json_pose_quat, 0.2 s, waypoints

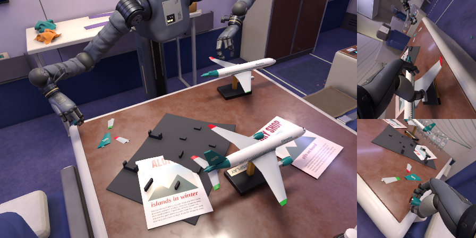R 207 -664 783, 4 14 -99, 100 3 5, 20, tips 15 27 124, 24 61 126, 6 63 125, -10 43 56, -22 42 51. L 436 40 877, 35 -17 -92, 17 98 -12, 50, tips 15 -15 124, 24 -80 125, 6 -80 125, -10 -40 66, -21 -39 60. Base. Camera 1138 -937 1444, -58 52 -62, 70 71 -7
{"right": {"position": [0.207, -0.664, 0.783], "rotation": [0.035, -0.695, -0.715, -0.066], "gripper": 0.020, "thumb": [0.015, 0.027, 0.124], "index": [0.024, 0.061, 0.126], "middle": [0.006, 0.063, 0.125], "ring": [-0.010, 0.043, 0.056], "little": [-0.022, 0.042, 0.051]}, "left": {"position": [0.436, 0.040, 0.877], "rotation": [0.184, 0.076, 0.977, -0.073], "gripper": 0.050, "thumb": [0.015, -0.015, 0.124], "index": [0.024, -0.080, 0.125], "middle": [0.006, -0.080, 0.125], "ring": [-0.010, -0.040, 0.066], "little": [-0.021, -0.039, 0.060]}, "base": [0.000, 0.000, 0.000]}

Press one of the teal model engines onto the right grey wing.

{"right": {"position": [0.234, -0.621, 0.791], "rotation": [0.043, -0.708, -0.702, -0.057], "gripper": 0.005, "thumb": [0.016, 0.036, 0.122], "index": [0.023, 0.056, 0.124], "middle": [0.006, 0.061, 0.124], "little": [-0.021, 0.041, 0.052]}, "left": {"position": [0.452, 0.050, 0.882], "rotation": [0.175, 0.004, 0.980, -0.093], "gripper": 0.054, "thumb": [0.015, -0.012, 0.124], "index": [0.024, -0.081, 0.125], "middle": [0.006, -0.081, 0.125], "ring": [-0.010, -0.040, 0.065]}}
